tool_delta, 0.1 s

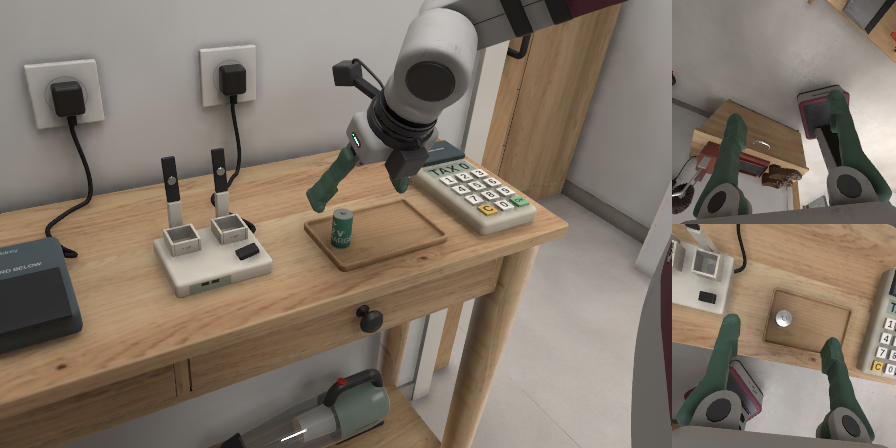R 53 349 611, -23 88 41, 87 0 49, 100. L -440 352 -66, 0 100 0, 27 0 96, 100. Camera 454, 4 55 84, 100 -7 0

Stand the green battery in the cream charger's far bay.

R500499502500500500500 L500500500
